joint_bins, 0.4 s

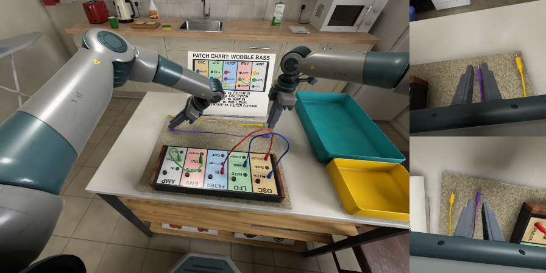R joints 100 36 -106 90 -82 80 -38, 665 -223 97, 0 0 -100, -100 -1 0, 18. L joints 100 8 -127 79 -90 99 -24, 663 208 54, 0 71 -71, 100 0 -1, 18. Torso joints 690. Base. Head 6 47. Camera 136 7 564, 67 7 -74, 10 -100 0

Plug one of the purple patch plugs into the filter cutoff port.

128 128 128 128 128 128 128 35 127 128 127 131 124 125 129 35 128 128 128 128 128 128
